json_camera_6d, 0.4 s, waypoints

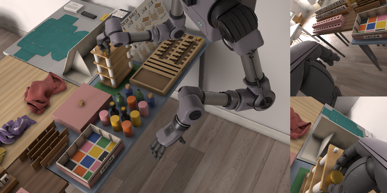R -212 -246 1696, 10 67 73, -68 -50 55, 23, tips 15 27 124, 22 66 125, 5 65 125, -12 43 56, -28 40 51. L 93 195 1232, 18 69 71, 96 -28 3, 96, tips 15 12 123, 26 -105 124, 5 -106 125, -16 -106 122, -40 -102 103. Base. Camera 1377, -9 -66 -75
{"right": {"position": [-0.212, -0.246, 1.696], "rotation": [-0.731, 0.548, -0.406, -0.675, -0.496, 0.546], "gripper": 0.023, "thumb": [0.015, 0.027, 0.124], "index": [0.022, 0.066, 0.125], "middle": [0.005, 0.065, 0.125], "ring": [-0.012, 0.043, 0.056], "little": [-0.028, 0.040, 0.051]}, "left": {"position": [0.093, 0.195, 1.232], "rotation": [-0.219, -0.672, 0.707, 0.960, -0.279, 0.032], "gripper": 0.096, "thumb": [0.015, 0.012, 0.123], "index": [0.026, -0.105, 0.124], "middle": [0.005, -0.106, 0.125], "ring": [-0.016, -0.106, 0.122], "little": [-0.040, -0.102, 0.103]}, "base": [0.000, 0.000, 0.000]}

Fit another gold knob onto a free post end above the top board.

{"right": {"position": [-0.212, -0.244, 1.699], "rotation": [-0.731, 0.548, -0.406, -0.675, -0.497, 0.546], "gripper": 0.025, "thumb": [0.015, 0.026, 0.124], "index": [0.022, 0.067, 0.125], "middle": [0.005, 0.066, 0.125], "ring": [-0.012, 0.042, 0.057], "little": [-0.027, 0.040, 0.051]}, "left": {"position": [0.093, 0.194, 1.232], "rotation": [-0.219, -0.672, 0.707, 0.960, -0.279, 0.032], "gripper": 0.096, "thumb": [0.015, 0.012, 0.123], "index": [0.026, -0.105, 0.124], "middle": [0.005, -0.106, 0.125], "ring": [-0.016, -0.106, 0.122], "little": [-0.040, -0.102, 0.103]}, "base": [0.000, 0.000, 0.000]}
